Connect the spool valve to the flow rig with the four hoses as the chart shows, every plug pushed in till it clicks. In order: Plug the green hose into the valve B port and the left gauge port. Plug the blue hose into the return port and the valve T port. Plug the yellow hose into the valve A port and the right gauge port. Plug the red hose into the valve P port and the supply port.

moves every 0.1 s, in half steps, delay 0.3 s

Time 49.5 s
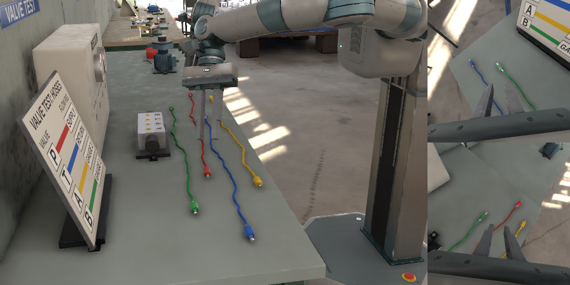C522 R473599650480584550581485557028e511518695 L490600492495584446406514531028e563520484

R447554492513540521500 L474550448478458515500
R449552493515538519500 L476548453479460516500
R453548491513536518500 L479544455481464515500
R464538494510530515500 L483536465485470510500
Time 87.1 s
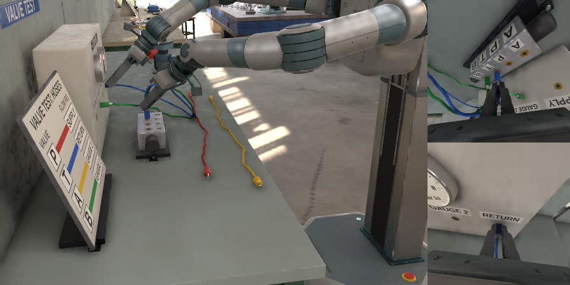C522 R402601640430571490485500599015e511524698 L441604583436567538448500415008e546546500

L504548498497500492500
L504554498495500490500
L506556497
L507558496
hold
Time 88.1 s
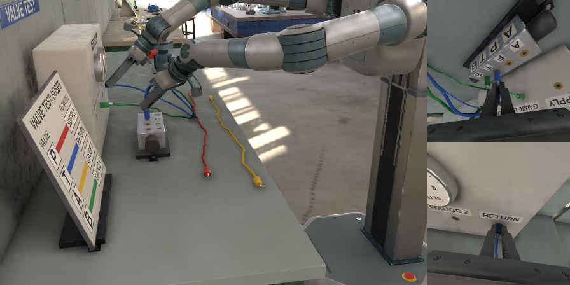C522 R402601640430571489485500599015e510524698 L441604583436567539448499415008e546546500

L507552498
hold
L507550498
L506534500498500493500
L504518501498500496500
L504506501500500497500
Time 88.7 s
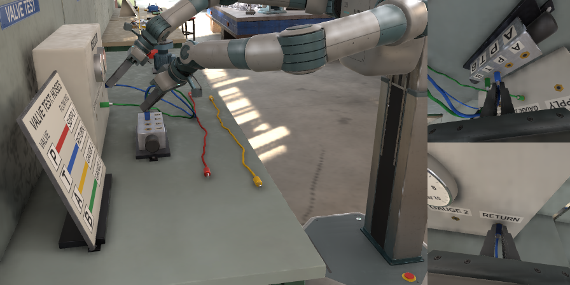C522 R402601640430571489485500599015e511524698 L441605583437567538448500415008e546547501

L503496503500500500500
L503494503
hold
hold
hold
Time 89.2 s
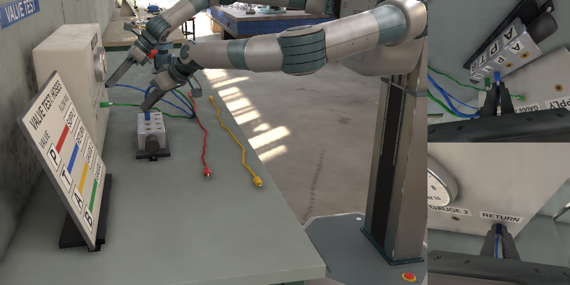C522 R402601640430571490485500599015e511523699 L441605583437567538448500415008e547547500

R503498503500500500513 L503496503500500500520e495496506
L503498503e496498507
Le497500506
R506496500 L506502500
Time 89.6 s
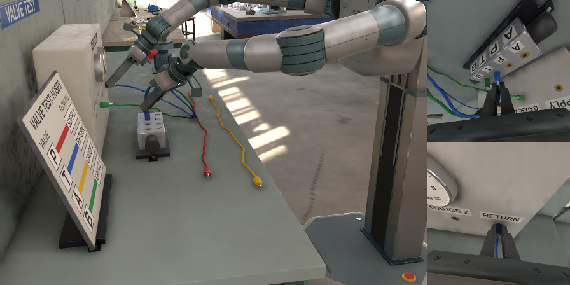C522 R402601640430571490485500599015e511523699 L441605583437568538448500415008e547547500

R514492500 L514494494
R523480502 L524480487
R536466506500502500500 L536460476497500497500
R548454510500506500500 L551444469494504495500
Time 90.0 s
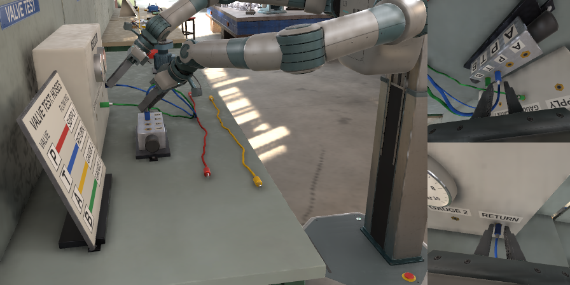C522 R402600640430571490485500599028e511523699 L442605583437568538448500415028e547546500

R563446515500514500500 L561432461486508489500
R573440522500524500500 L567426453477512484500e519414477
R580442529500534500500e519450521 L568428449468516478500
R583448534500540500500e516450509 L571434446461518474500
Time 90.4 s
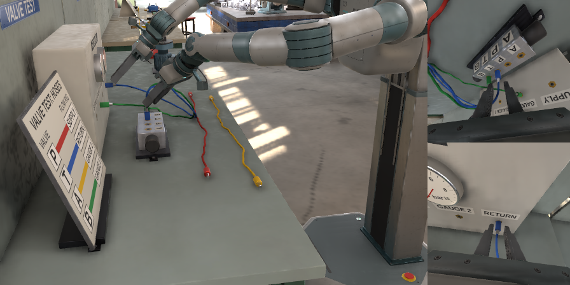C522 R409594641430571492488500599028e513517704 L448597578439570537447499415028e551540494

R587460539500544500500e511452500 L572446441460520473500
R590476541500548500500 L577466436458520471500
R593496544500548500500 L580488430458520471500
R595510545501548499500 L583506424458520471500
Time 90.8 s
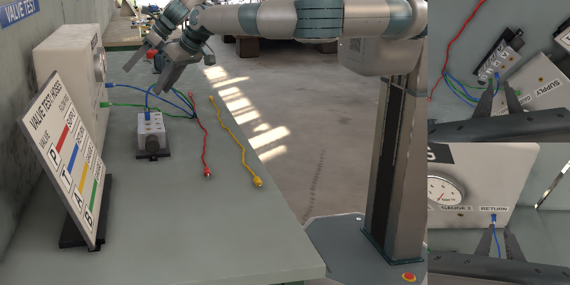C522 R421586646429571505507500600028e516508708 L459587570451583528439490421028e553525492

R596520547501548499500 L585518418458520471500
R599524547501548499500 L587526417458520471500
R602526547500550500500 L588530415458520471500
R602528547500550500500 L588530415458520471500
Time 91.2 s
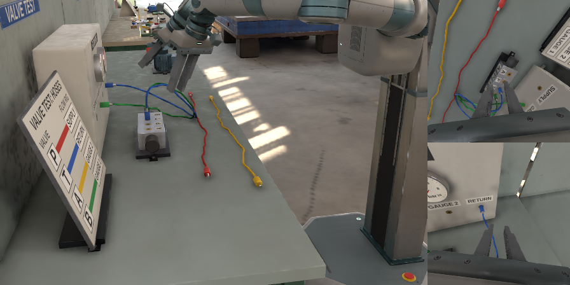C522 R434586652432571521529500596028e517505708 L470586560464592515430484430028e555518491

R602528547501550499500e492508479 L587530414458520471500
R602530547501548499500e492510479 L585530415458520471500
R602530544501548499500 L585528415458520471500
R602530544501548499500 L585528415458520471500
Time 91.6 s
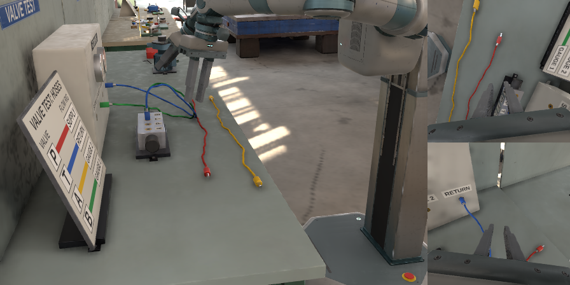C522 R451590660441571539556501583028e516505706 L485592545481598494419481444028e558515489

R600534542501548499500 L584530417458518471500
R597538542500548500500 L581532417458518471500
R595546540500548500500 L577538421460518473500e492506506
R589552537500550500500 L574546424458520474500e486508512
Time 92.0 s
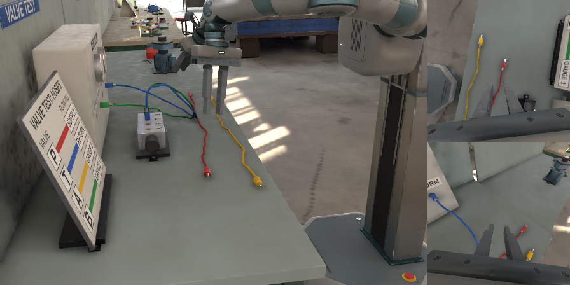C522 R465595666452571552573500568028e516506704 L497596533493597476412482456028e559514489

R586558534501550499500 L570554429458520474500
R583564532501548499500 L566560433458520474500
R576564528501544499500 L560562439460518473500
R567560525500540500500 L554560446464518474500
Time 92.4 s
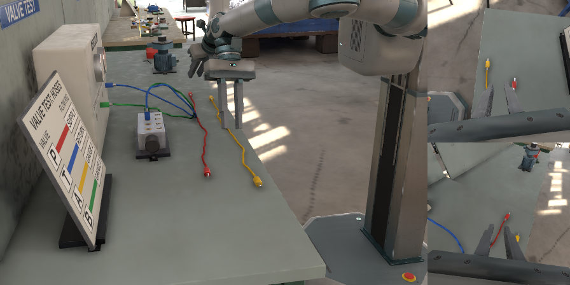C522 R479602672467571562588501547028e514511703 L509603520503589455406487469028e559514489

R554550521500532500500 L544548456470514480500
R540538516500524500500 L533536468478510485500
R527522509500516500500 L521520481486506492500
L514510491
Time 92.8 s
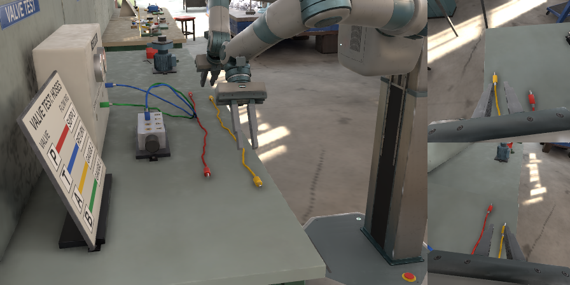C522 R491612677483571569597500524028e512520703 L518613510509577436402496481028e555519492

hold
hold
L501498501
hold
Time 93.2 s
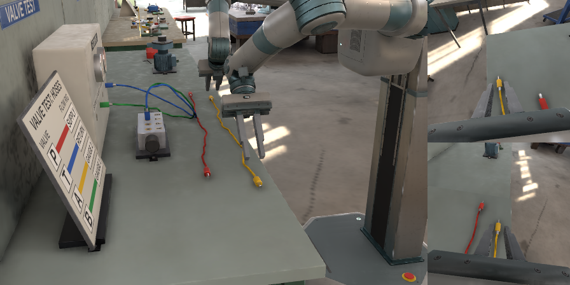C522 R495616678489570570599500515028e511524703 L521617507510571430401500485028e553522494

hold
hold
hold
L500498500
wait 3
R500510508 L503510494
R499524516 L504522484
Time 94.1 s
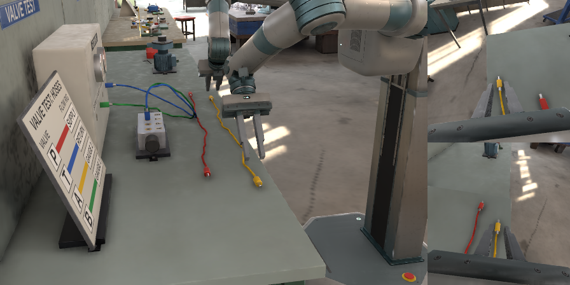C522 R495616678489570570599500515028e511524703 L521617507511571430401500485028e553522494

R496542524e499524507 L506540473
R497552530e499532510 L506550467
R497550530e499530507 L506550470
R498542526 L506542476
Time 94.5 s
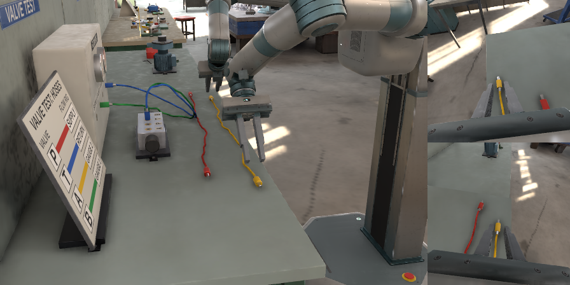C522 R494620680489571570599500515028e511526704 L521620505511571430401500485028e553524493

R498532520 L504530482
R499524516 L505522486
L503512491
R500506506
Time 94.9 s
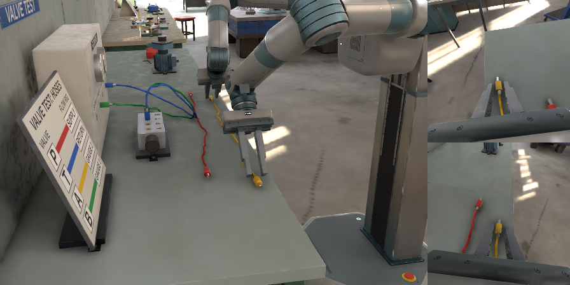C522 R494626684489570570599500515028e511529705 L522626501511571430401500485028e554528491

hold
hold
hold
R503502503499500499472 L501498501500500500472
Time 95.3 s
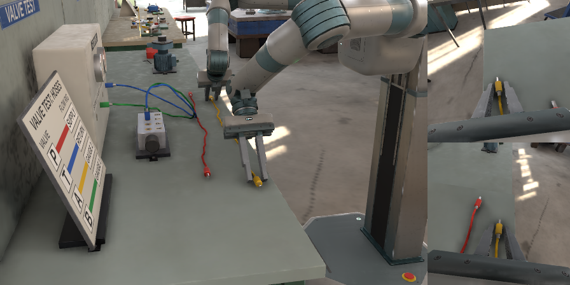C522 R493629685489570570599500515028e511531706 L522629499510571430401500485028e554529491

hold
R503502503
R503502503500500500500 L501498501
hold
hold
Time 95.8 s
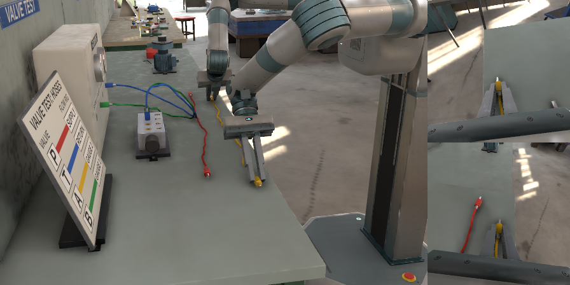C522 R493629685489571570599500515014e511531706 L522629499510571430401500485014e554530491

R501486499500496500500 L499482507503498503500
R498468493500490500500 L496464513509496505500
R492438485500482500500 L492434523517492511500
R489412476500474500500 L488412530524488515500
R486394468500468500500 L484394537530484520500
R481382462500464500500 L477384542533482523500
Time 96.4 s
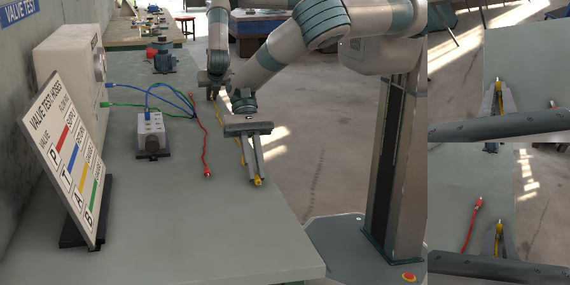C522 R493627685488571570599500517014e512530706 L522627500510572431401499484014e555528490

R473380458500462500500 L467382546536482523500e550440470
R465382453500460500500 L459384549537482524500e546442477
R455390449500458500500e520420491 L449392551537482524500
R445396445500456500500 L439400553537480524500
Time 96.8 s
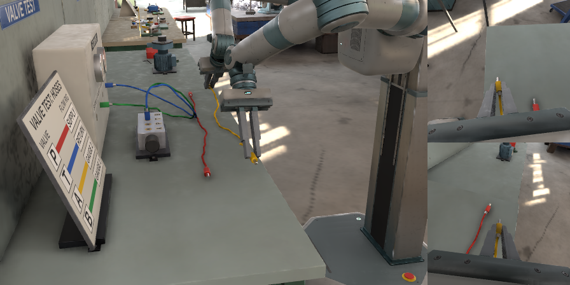C522 R490610679475571566594500535014e514515707 L518610506507584446404491475014e565517482

R435402441500456500500 L431408553537480524500
R426408436501454501500 L422414556539480526500
R419420432501454501500 L418424558539482526500
R416430429500452503500 L414432559539482526500
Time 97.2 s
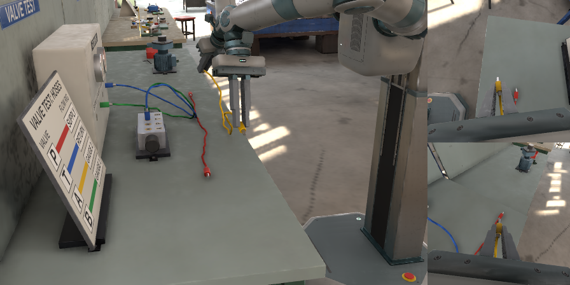C522 R483593671461571559583500556014e517503706 L510593514500593464409485462014e570510480

R414446425499452501500 L410446563538482527500
R414462419499452501500 L409458568538480527500
R413484415499452501500 L405474575538480527500
R413500409499452501500e488514469 L402488578539480526500e471524516
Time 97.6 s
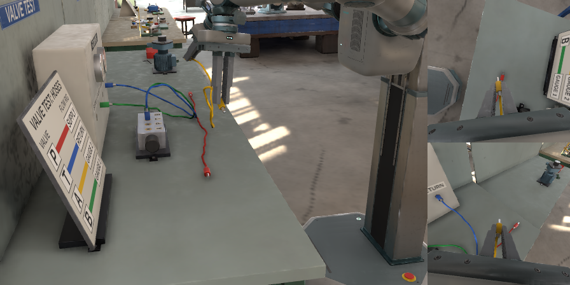C522 R470580660447571547566500575014e519497704 L497582522489598484415483449014e570508481

R412516406499452501500 L399502581540480527500e465532519
R412528403499452501500 L399508581540480527500e465536519
R414536402499452501500 L399512584539482529500
R415538401499452501500 L399512584539482529500
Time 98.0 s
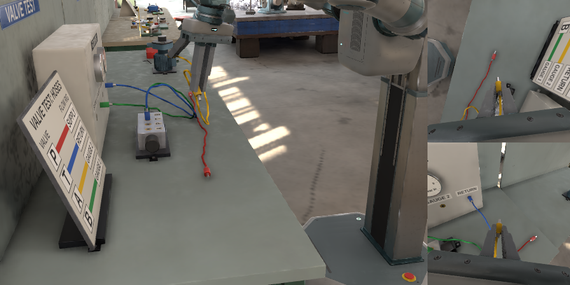C522 R456578646437571532545500589014e518498700 L481578534476597502424483437014e566511483

R417540402499452501500 L403518579538482527500
R417542405499452501500 L409526573536482526500
R414548413499456501500 L420544565535482524500
R413554426499460501500 L432560554533482523500
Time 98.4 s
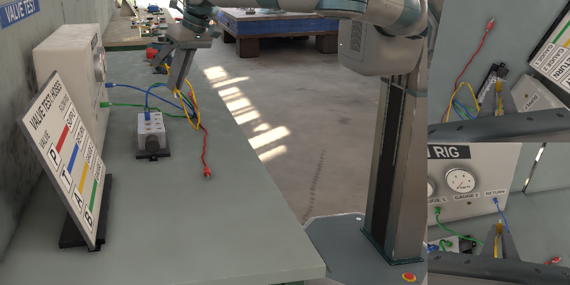C522 R443583632432571517524499597014e515503696 L467580545464592517433487427015e562516485

R416560443499466501500 L449576542532484522500
R422560460499472501500 L464586532526488519500e490578502
R438552475499480501500 L479580522520490516500e496568499
R454542487499486501500 L490564513514494511500e496550502
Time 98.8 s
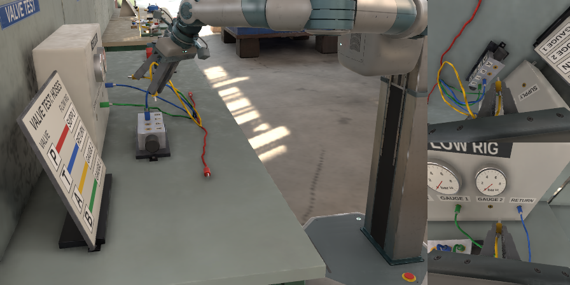C522 R428591616430571498497499600014e511514688 L451587556448580531443494418015e557528488

R474528495 L496540507e497536503
Le496522504
L502504504501498501500
L503500503
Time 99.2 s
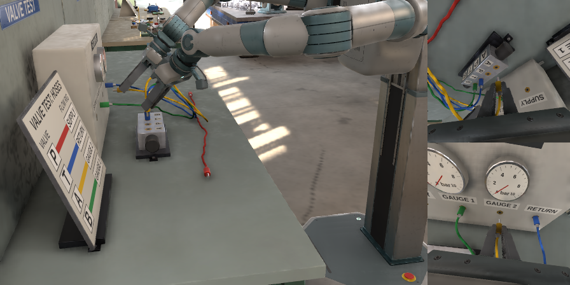C522 R418599612430571491486499599014e510520685 L447598559441572536447499415015e557536487

hold
hold
R492498500 L503508500
R483500500 L503518500
